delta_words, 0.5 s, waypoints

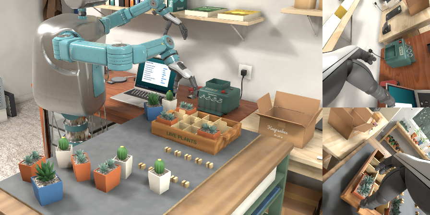R 105 551 1549, 0 100 0, 79 0 -62, 84, tips 15 -3 124, 21 96 125, 4 96 125. L 78 431 2148, 0 100 0, -99 0 11, 96, tips 15 12 123, 21 -106 124, 4 -106 125. Base. Camera 695, 0 37 93, 100 -1 0

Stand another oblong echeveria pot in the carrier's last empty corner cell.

R right 1 down 1 ccw 1 open 1t500500500i500500500m500500500 L left 1 away 1 tipaway 0 B468437417
